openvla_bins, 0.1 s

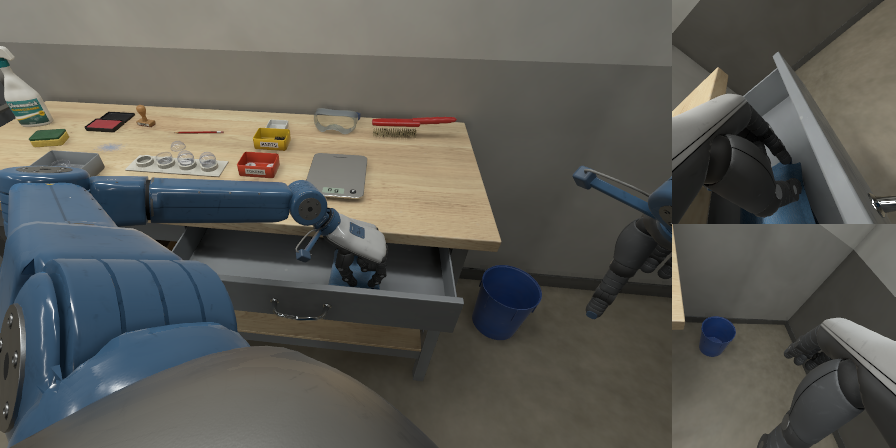R 458 93 584, 0 75 66, 79 -41 46, 136, tips 21 -16 175, 30 148 177, 6 149 178, -18 150 173, -40 147 146. L 68 144 913, 5 71 70, -100 -1 7, 12, tips 21 -42 176, 22 -89 178, 9 -62 105, -14 -57 94, -30 -55 84. Camera 1497, 0 -75 -67

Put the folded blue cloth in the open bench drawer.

128 128 128 128 128 128 255 128 128 128 128 128 128 128 128 128 128 128 128 128 128 128 128 129 129 128 128 127 15 128 128 128 128 129 128 128 128 128 128 128 128 128 128 128
